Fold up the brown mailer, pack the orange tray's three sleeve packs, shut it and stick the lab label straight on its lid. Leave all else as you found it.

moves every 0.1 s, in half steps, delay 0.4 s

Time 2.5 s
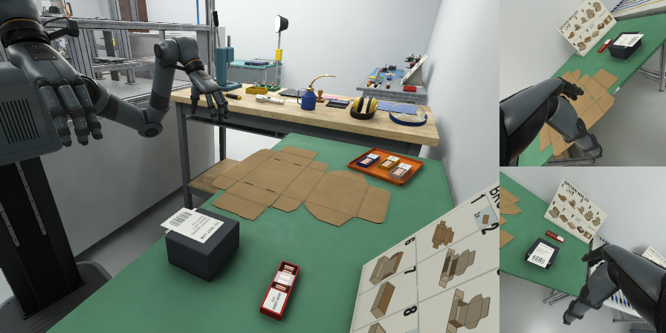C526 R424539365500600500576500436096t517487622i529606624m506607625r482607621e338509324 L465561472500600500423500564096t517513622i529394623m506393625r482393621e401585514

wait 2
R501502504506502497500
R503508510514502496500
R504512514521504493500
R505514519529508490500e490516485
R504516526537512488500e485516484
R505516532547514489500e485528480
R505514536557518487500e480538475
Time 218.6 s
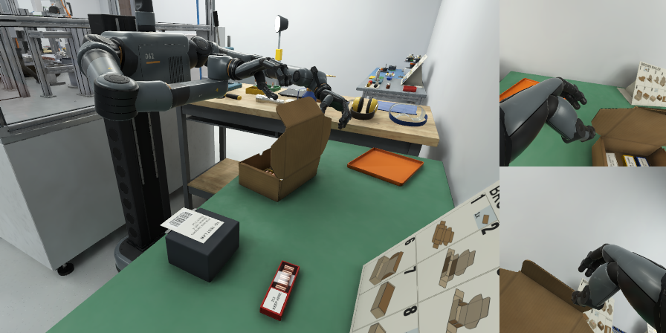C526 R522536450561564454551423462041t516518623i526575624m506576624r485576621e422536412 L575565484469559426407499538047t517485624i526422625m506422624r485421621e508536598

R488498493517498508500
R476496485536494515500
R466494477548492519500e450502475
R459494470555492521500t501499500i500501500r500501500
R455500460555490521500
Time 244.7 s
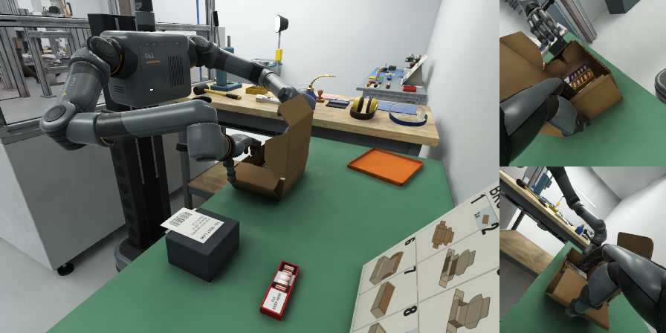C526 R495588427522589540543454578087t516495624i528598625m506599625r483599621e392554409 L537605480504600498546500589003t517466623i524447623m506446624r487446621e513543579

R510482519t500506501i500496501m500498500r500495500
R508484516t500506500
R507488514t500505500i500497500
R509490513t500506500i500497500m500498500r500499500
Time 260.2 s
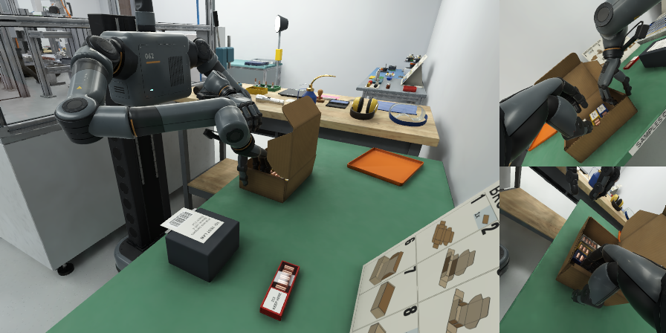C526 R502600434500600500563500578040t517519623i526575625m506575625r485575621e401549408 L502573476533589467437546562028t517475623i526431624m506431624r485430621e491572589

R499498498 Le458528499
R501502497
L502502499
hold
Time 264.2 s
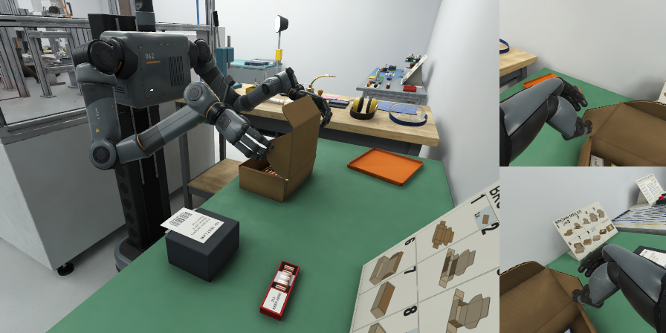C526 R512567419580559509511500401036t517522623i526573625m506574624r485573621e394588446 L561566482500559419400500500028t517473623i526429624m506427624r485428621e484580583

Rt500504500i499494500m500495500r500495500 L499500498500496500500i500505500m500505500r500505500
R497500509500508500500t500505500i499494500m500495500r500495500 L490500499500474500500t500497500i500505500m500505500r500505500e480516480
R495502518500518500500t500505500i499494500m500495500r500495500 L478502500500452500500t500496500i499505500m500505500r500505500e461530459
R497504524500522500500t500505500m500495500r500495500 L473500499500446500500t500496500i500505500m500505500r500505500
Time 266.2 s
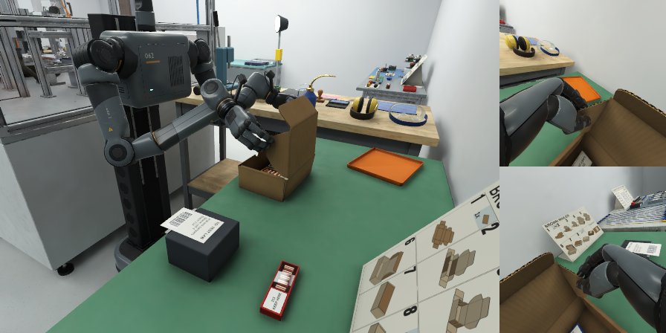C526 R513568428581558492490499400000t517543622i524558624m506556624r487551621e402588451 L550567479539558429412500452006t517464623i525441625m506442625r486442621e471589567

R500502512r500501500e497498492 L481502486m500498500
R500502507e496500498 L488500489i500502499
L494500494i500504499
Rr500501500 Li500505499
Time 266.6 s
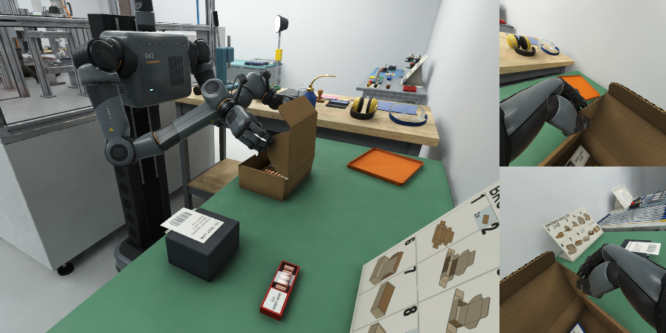C526 R514568429581558491490499401000t517542622i525559624m506556625r487551621e402588451 L546567477539558429412500452014t517468623i525436625m506439624r486439621e469589565

Li499506499
Rt499502499i500498499 L499500498
Ri500497499 Li499506499
Rt499503499
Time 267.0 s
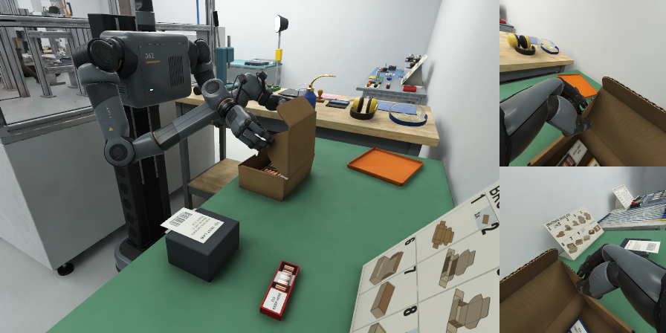C526 R514568431581558492490499400003t517540623i525561624m506557625r487552621e402588450 L543568475539558429412500452018t517469623i525433625m506437624r486437621e469590564

hold
Li500505499
R498502501i500496500 L497500502499500498500
R491506508499500498500i500496499 L490504507
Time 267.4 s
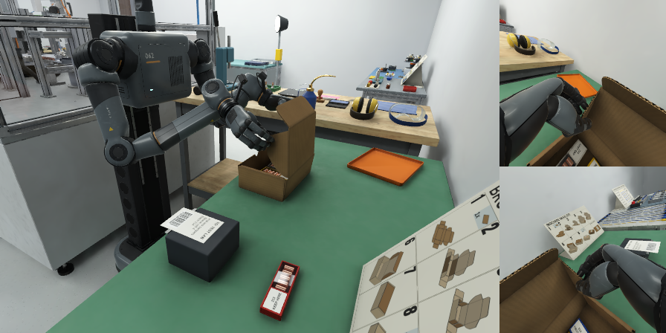C526 R514568431581558492491499400003t517540623i525561624m506557625r487553621e402588450 L543568475539558429412500452016t517469623i525436625m506437624r486437621e469590564

R484512515t499504498 L483510511499500498500i500505499
R479518519498500497500 L477516515499500498500
R475522521t500504498i500495499 L473520518498500497500e477508534
R473526520498498497500 L471524517498500497500i500503499
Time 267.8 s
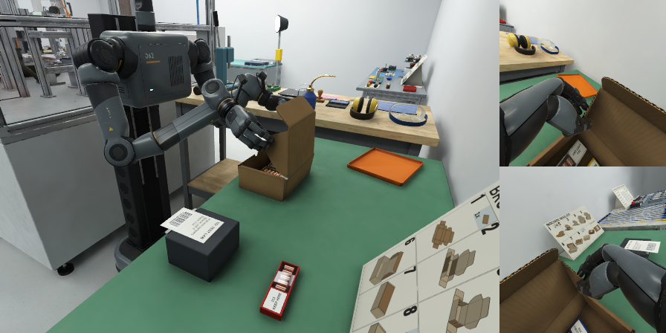C526 R514568431581558492490499400002t517540623i525560624m506557625r487553621e402588450 L543568475539558429412500452016t517469623i525437625m506437624r486437621e468590565

R475526517t500505499 L474524515498500497500
R485518510i499494498 L484516508i500502499
R497508502500500500500t501506498
Ri499493498 Li500501500
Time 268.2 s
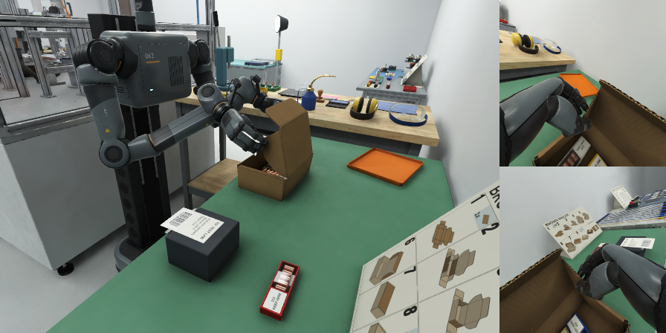C526 R509572435582557491490498401003t516540622i525561624m506557625r487553621e396590452 L539571478540556428412501452015t517469623i525439625m506437624r486437621e464591570

hold
R499506503t501506498 L498504501
R493516507500500500500i499493498 L492514506499500498500i500501500
R486526512499500498500t501507498e473502499 L486524512i500500499
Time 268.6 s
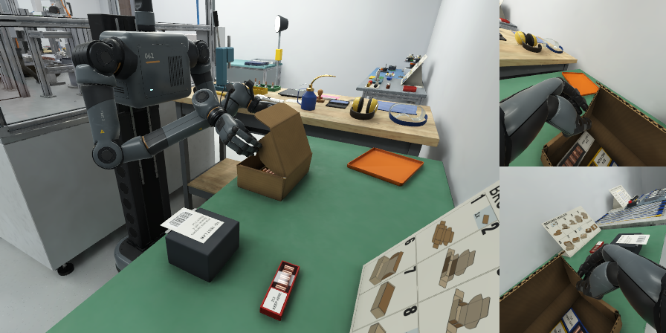C526 R506575437583555491490498400003t516540623i525561624m506557625r487553621e390591453 L535574481541555427412502452015t517469623i525439624m506437624r486437621e460592574

R483532514498498497500i499492497e467502498 L483530514499500498500i500499500
R484532513t501508497e469502501 L483530511498500497500
R487532509499500498500e472500502 L488530510498500497500
R490528507499500498500t501509497 L491526508
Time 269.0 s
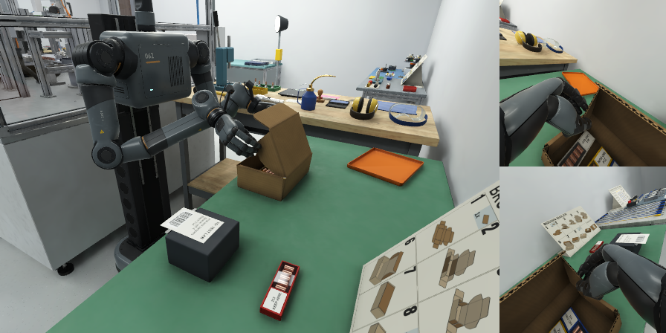C526 R505576437583555490490498401002t516540622i525560624m506557625r487553621e389591454 L534575481542554427412503452015t517469623i525439624m506437624r486437621e459592575

R493522504 L493520507499500498500
R495516503t502509497i499492498 L494514506i500502500
R497510502t502509496i499492497 L497508502
Rt502509496i499491497 L500504500
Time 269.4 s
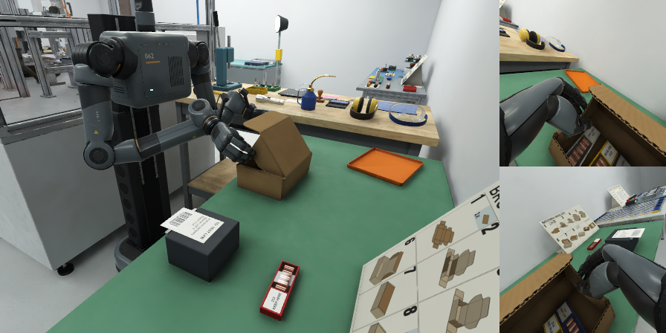C526 R501583439584553490490496401002t517540622i525560624m506557625r487553621e382592453 L531582484543553427413504452016t517469623i525436625m506437624r486437621e453593582

hold
Rt502510496 Li500503499
Lt500504500i500499499m500497500r500496500
L500498500t500505500i500496499m500495500r499494500
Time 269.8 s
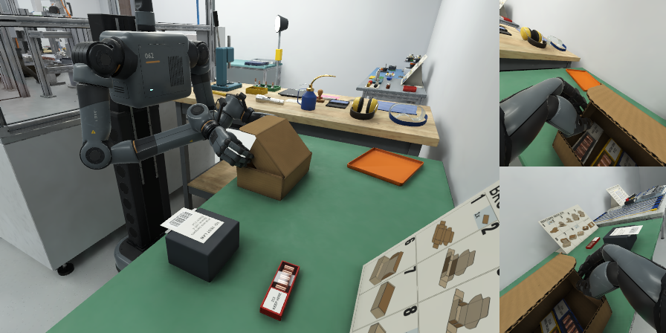C526 R500585440585552489490496401001t517541622i525560624m506557625r487553621e380592454 L529584485544552426413505452016t517469623i525436625m506437624r486437621e451592584

L497494502i500496499r499493500
Rt501511496i499491497 L489494509i500497500
Ri499490497 L479494516t500501500r500499500
L470496524r500501500e482494531
Rt502512496 L472496533502504499500e483490543
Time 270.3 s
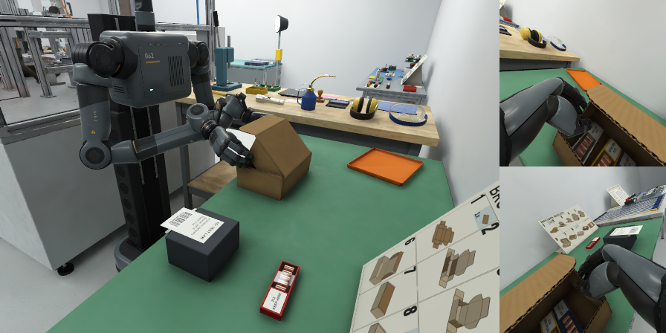C526 R500585440585552489490496401001t517541622i525560624m506557625r487553621e380592454 L529584485544552426413505452021t517472623i525434624m506434624r486434621e451592584

L496492545508514494500r500501500e500480562
L522486552518526491500t500501500m500499500e525466582
Rt502512495 L534478547526536485500e551448591
Rr500500501 L534468537531544482500t500502500i500499500m500498500r500498500
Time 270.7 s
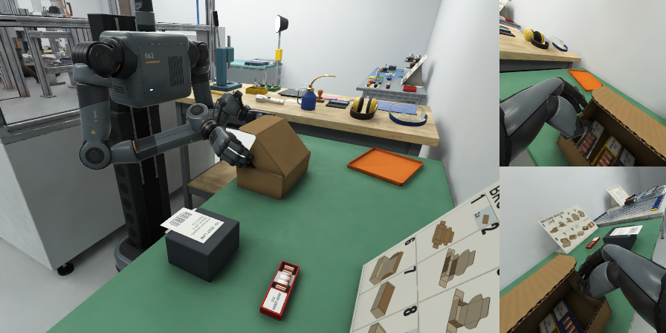C526 R500585440585552489490496401000t517541622i525559624m506557625r487553621e380592454 L525583489543552426413505452027t517474623i526430625m506432624r485431621e448592588

R502508499500500500500 L528462520534548482500
L522460505536550481500t500502500i500498500m500498500r500497500
L523460499537552480500t500502500e597386556
Rr500501500 L525462498536550481500t500503500i500498500m500498500r500498500e592366549
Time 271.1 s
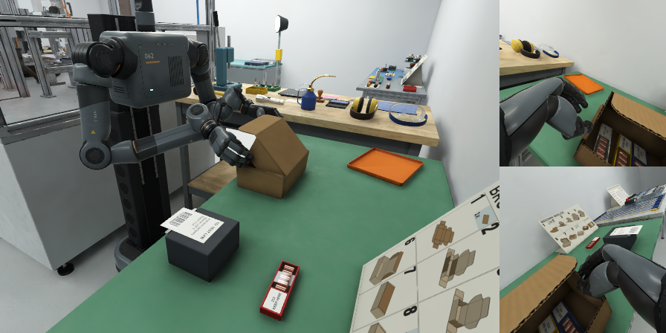C526 R500585440585552490490496401000t517542622i525559624m506557625r487553621e380592454 L527580499534559426406516470027t517475623i526431624m506431624r485431621e453584604

L522462497536550481500t500502500i500498500
L519462492534548482500t500503500i500497500m500497500r500497500
L510460479533538488500t500503500i500497500m500497500
L499458462530524495500t500503500i500497500m500497500r500497500
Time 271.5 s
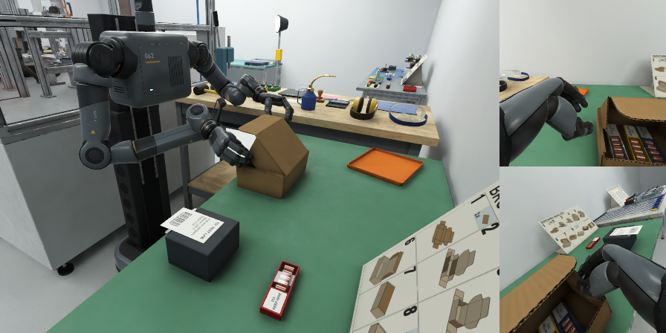C526 R500585440585551489490496401000t517541622i525559624m506557625r487552621e380592454 L532572501516574435406532514031t517477623i526430624m506429624r485429621e473564620

L484458439527506501500t500508500i501493500m500493500r499493500e572496431
Rt502512494r500501501 L468460418524494508500t500503500i500497500m500497500r500497500e582546396
Ri499490496 L456466404522488512500t500507500i501493500m500494500r499494500
L452470398519486511500t500502500i500498500m500498500r500498500
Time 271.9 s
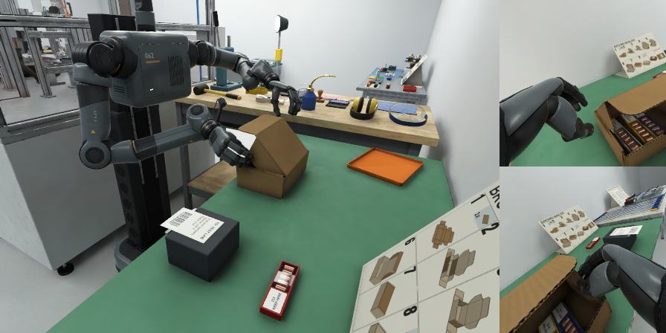C526 R500585440585551489490496401000t517542622i525559624m506557625r487553621e380591454 L535563499507588453422534553037t517480623i526426625m506426625r485426621e489533623

Rt503513495 L450478394517490511500t500507500i501493500m500493500r499493500
Rt501504499i500497499r500504500 L451486393514494510500t500502500i500498500m500498500r500498500
Rt501503500i500498500m500498499r500502500 L453496392511496509500t500507500i501494500m500493500r499494500
Rt501506498i500496499m500497498 L456502397510498508500t500502500i500498500m500498500r500498500e507486373
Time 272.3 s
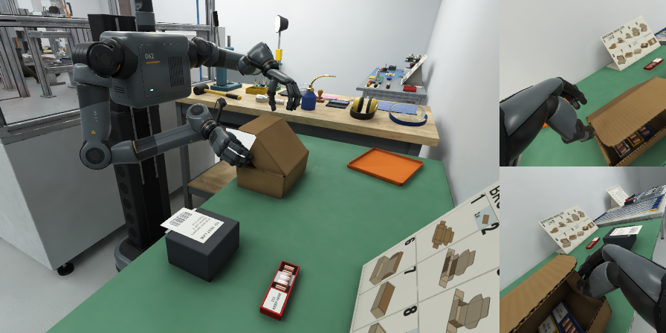C526 R500585440585551489490496401000t517541622i525559624m506557625r487552621e380592454 L529555484502595470420520557048t517486624i526421625m506421625r485421621e506537601

Rt501507498m500497499 L462502410509500506500t500507500i501493500m500493500r499493500
Rr500500501 L472502432506500506500t500509500i501491500m500491500r499491500
Rt500505498i500496499m500498500 L486502464
Ri500497499
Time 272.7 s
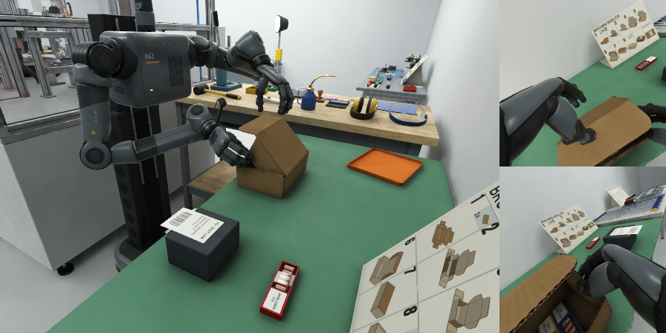C526 R500585440585551489490496401001t517540622i525560624m506557625r487553620e380592454 L518552461495598480416507553059t516491624i527415625m506415625r484415621e515539568

Rt500503499m500499500
Ri500498500 L501500502
Rt500502500 L500506500503498501500t501497500i500503500m500503500r500503500
Ri500498500m500500499 L500530500511494502500t501491501i500505501
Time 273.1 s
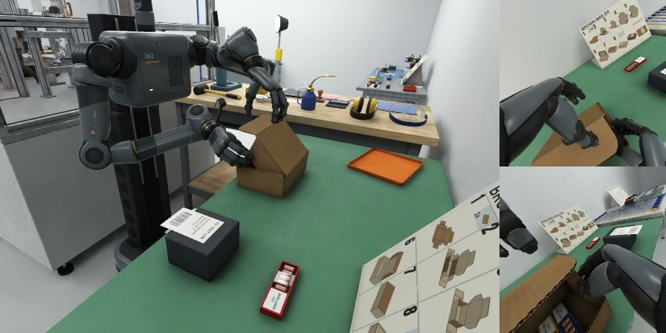C526 R500585440585551489490496401001t517540622i525559624m506556624r487552621e380592454 L511553445491599486415500553078t516500624i528406625m506406625r483406621e514536550

Rt500501500i500499500 L500552500517490503500t500498500i500503500r500502500
Rt499500500m500501500 L500556500514492507500t500499500r500504500
R502506499i500500499m500500501 L500546500508498509500t500491500i500505500m500503500
R500500500t500501500i500499500 L500526500503500505500t500499500i500502500r500502500
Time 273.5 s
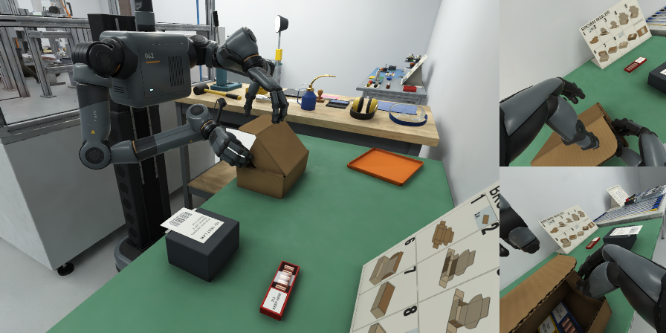C526 R500585440585551489490496401002t517540623i525560624m506556625r487552621e380592454 L511553446491599486415500553079t516501624i528406625m506405625r483405621e514536550

R498496501t501500500i500501500m500500499r500501500 L501512502t500492500i500505500m500503500r500501500
R498494501t500499500i500501500m500501499r500502500 Lt501479499i499512500m500507500r500501500
R494492502t500498500i500502500m500503500r500502500 L500500500500500500500t501471496i499516499m500509499
R484494505t500497500i500503500m500504500r500503500 L502500499t500506500i500495500m500499500
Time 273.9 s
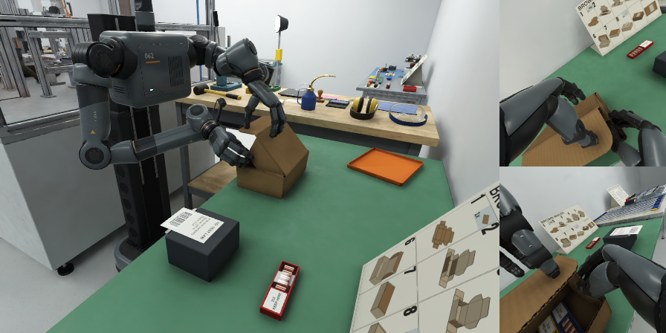C526 R500585440585551490490496401003t517539623i525560624m506557625r487552621e380592454 L510564446487599495413491548071t517496624i528410625m506408625r484410621e513539547

R475498509t500492500i501506500m500507500r499508500 Lt499519500i501489500m500496500
R466498513t500489500i501507500m500509500r499513500 Lt499525500i501488500
R458498509496496501500i500504500e457492493 Lt500516498i500496500
R461494480487484502500t500494500i500501500e435476456 Li500499500
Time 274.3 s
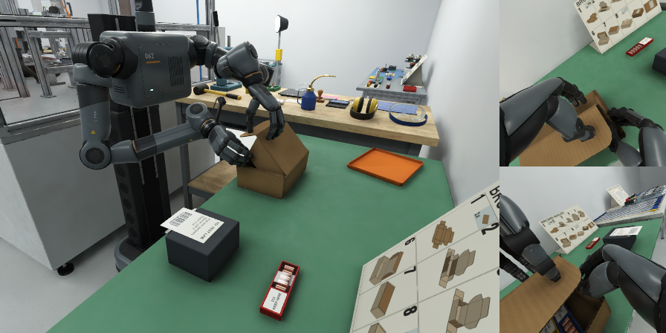C526 R499584441585552490490496401005t517538623i525562625m506558624r487554621e379592454 L510565446486599496413490548044t517479624i526422625m506416624r484411621e513539547

R468490452476468504500t500498500i500498500m500501500r500501500e422454425 Lt500504499
R482490440467456508500m500499500e421434406 Lt499500500
R494492444458448509500t500501500i500498500m500498500r500498500e432418401 Lt500496501
R512494456457444507500t500504500m500499500e457416409 Lt500494501
